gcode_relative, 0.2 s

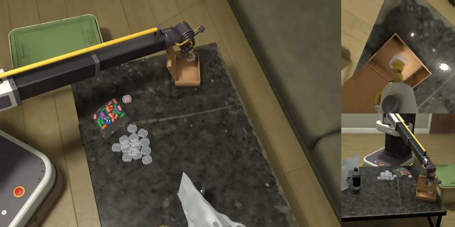R 587 873 74, 14 22 -97, 99 -3 13, 0. Camera 917 -32 1359, -19 42 -89, 88 47 4

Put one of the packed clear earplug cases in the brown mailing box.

G91 G1 X-3.2 Y-2.4 Z-17.8 A-5.8 B3.8 C-0.2 S0.0
